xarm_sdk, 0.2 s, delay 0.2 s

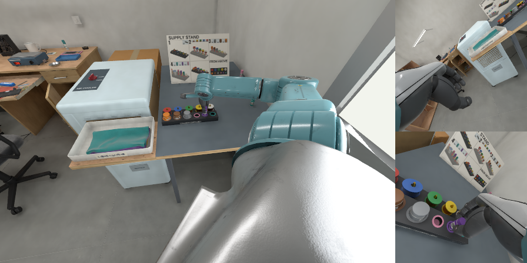R 391 -605 64, -1 -5 -100, 37 -93 5, 14, tips 14 33 124, 21 61 125, 4 62 125. L 418 218 147, 20 -14 -97, -80 55 -25, 32, tips 15 -23 124, 21 -70 125, 4 -70 125. Base. Head -59 46. Camera 110 -69 523, 36 -60 -72, -86 -51 0
right.set_servo_cartesian([391.5, -604.8, 64.2, 177.3, 1.8, 21.7])
right.set_gripper_position(121)
right.move_thumb(14.1, 32.7, 124.0)
right.move_index(21.2, 60.6, 125.0)
right.move_middle(4.5, 62.2, 124.6)
left.set_servo_cartesian([417.7, 218.1, 147.4, -165.7, 0.0, -124.5])
left.set_gripper_position(280)
left.move_thumb(15.5, -23.3, 123.8)
left.move_index(21.2, -69.9, 125.1)
left.move_middle(4.1, -69.9, 125.1)
base.move(0.0, 0.0, 0.0)
head.move(-59.0, 45.9)

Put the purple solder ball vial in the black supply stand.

right.set_servo_cartesian([391.4, -604.8, 56.2, 177.3, 1.8, 21.7])
right.set_gripper_position(0)
right.move_thumb(15.0, 39.0, 122.3)
right.move_index(20.7, 56.3, 123.7)
right.move_middle(4.1, 60.7, 124.5)
left.set_servo_cartesian([417.4, 218.1, 147.5, -165.7, 0.0, -124.5])
left.set_gripper_position(279)
left.move_thumb(15.2, -22.5, 124.2)
left.move_index(20.7, -70.6, 125.0)
left.move_middle(4.1, -70.1, 124.8)
base.move(0.0, -0.1, 0.0)
head.move(-58.9, 45.9)
